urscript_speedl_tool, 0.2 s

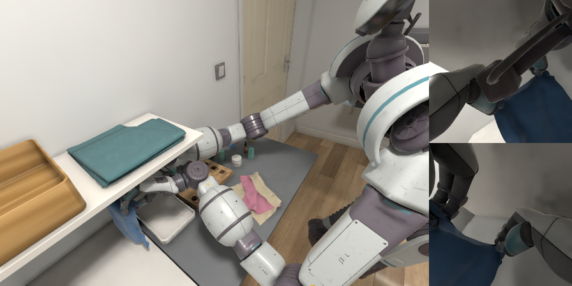R -456 511 518, -74 53 -42, -46 -85 -26, 0, tips 20 50 153, 30 61 155, 6 59 154. L -334 530 423, -71 57 -42, 49 82 28, 0, tips 22 -53 151, 30 -69 154, 6 -65 152. Base. Camera 755, -5 57 82, 100 9 0

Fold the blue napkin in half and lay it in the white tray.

speedl(in_tool([-0.026, -0.049, -0.041, 0.21, -0.01, 0.00]), a=5) # right
rq_move(255) # right
set_thumb([0.000, 0.000, 0.000]) # right
set_index([0.000, 0.000, 0.000]) # right
set_middle([0.000, 0.000, 0.000]) # right
speedl(in_tool([0.018, 0.047, -0.040, -0.13, 0.05, 0.03]), a=5) # left
rq_move(255) # left
set_thumb([0.000, 0.000, 0.000]) # left
set_index([0.000, 0.000, 0.000]) # left
set_middle([0.000, 0.000, 0.000]) # left
set_base([0.000, 0.000, 0.00])
